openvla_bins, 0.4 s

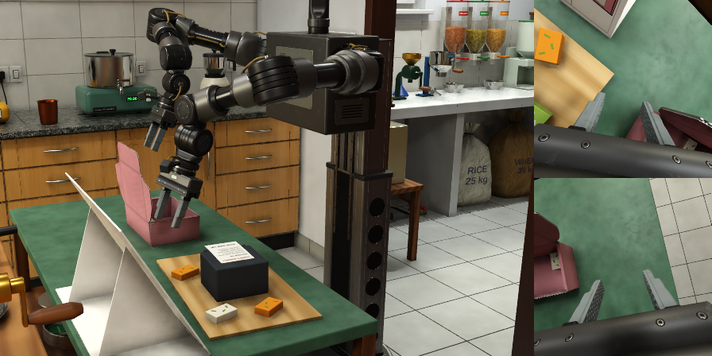R -362 -103 2049, -38 93 4, -47 -23 85, 60. L -247 101 1625, -32 94 9, -75 -31 59, 54. Base. Camera 618, 0 -97 -26

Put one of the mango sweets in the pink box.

128 128 128 128 128 128 139 150 148 57 144 139 86 125 128 128 128
